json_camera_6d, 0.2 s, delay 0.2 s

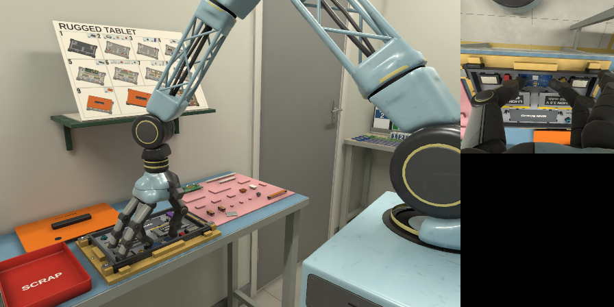R -181 211 818, 0 97 24, -74 16 -65, 46, tips 0 -36 176, 30 116 163, 0 33 178, -30 113 165. Base. Camera 461, 0 -97 -25
{"arm": {"position": [-0.181, 0.211, 0.818], "rotation": [0.672, 0.173, -0.720, -0.741, 0.163, -0.651], "gripper": 0.046, "thumb": [0.000, -0.036, 0.176], "index": [0.030, 0.116, 0.163], "middle": [0.000, 0.033, 0.178], "ring": [-0.030, 0.113, 0.165]}, "base": [0.000, 0.000, 0.000]}

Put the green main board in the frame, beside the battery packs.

{"arm": {"position": [-0.181, 0.196, 0.814], "rotation": [0.671, 0.173, -0.721, -0.741, 0.164, -0.651], "gripper": 0.052, "thumb": [0.000, -0.039, 0.176], "index": [0.030, 0.124, 0.157], "middle": [0.000, 0.037, 0.178], "ring": [-0.030, 0.124, 0.157]}, "base": [0.000, 0.000, 0.000]}
